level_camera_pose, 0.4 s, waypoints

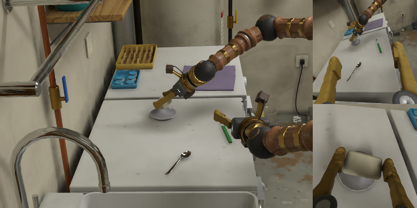R -23 782 1676, -73 62 31, 39 0 92, 73. L 180 610 1181, -11 17 98, 99 10 10, 100. Camera 849, -3 43 90, 100 6 0
R494696669427562531539500592073 L545653545489517598599510510100

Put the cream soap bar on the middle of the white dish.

R494698669427561531539500592064 L545653545488517598599510510100
